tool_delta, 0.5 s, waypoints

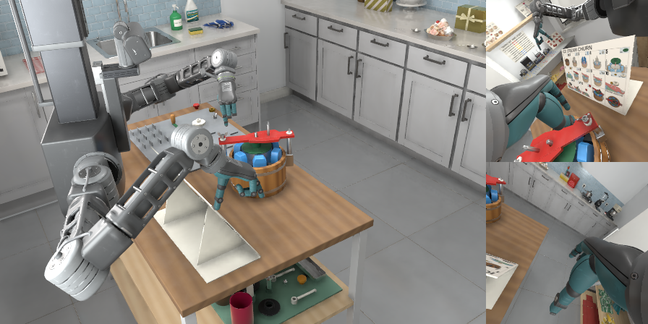R -47 690 980, 0 100 0, 94 0 35, 72, tips 15 -12 123, 16 105 124, 7 44 75, -10 40 66. L -104 757 1563, 1 99 -11, -10 11 99, 5, tips 15 -32 124, 16 -62 126, 6 -44 74, -10 -40 66. Base. Camera 1035, -3 51 86, 100 6 0

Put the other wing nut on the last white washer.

R500500499500500500499t500500500i500500500m500500500r500500499 L500500500500501500499t500501500i500500500m500500500r500500500 B500501483
